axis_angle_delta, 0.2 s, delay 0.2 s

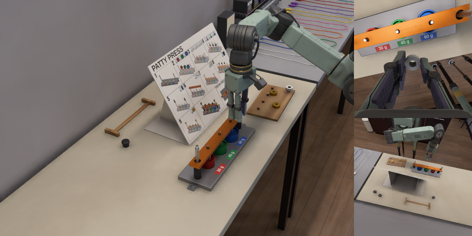R 526 337 1030, -1 -1 -100, -25 -97 1, 26. Base. Camera 112 1349 1756, 44 -70 -56, -86 -51 -4

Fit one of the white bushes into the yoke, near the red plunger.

position: 2.1 9.9 2.3; rotation: 0.04 -0.02 1.00 8.9; gripper: 2.3
